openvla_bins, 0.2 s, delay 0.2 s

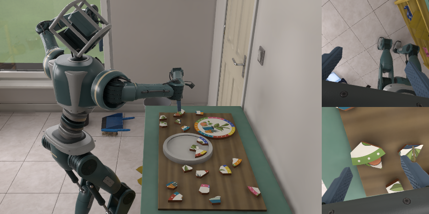R 106 -8 2051, 7 88 46, 1 46 -89, 85. L -385 -352 2021, -1 89 46, 71 33 -62, 110. Base. Camera 1033, 1 -89 -47

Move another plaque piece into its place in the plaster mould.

129 129 129 129 132 131 197 128 128 128 128 128 128 255 128 128 128
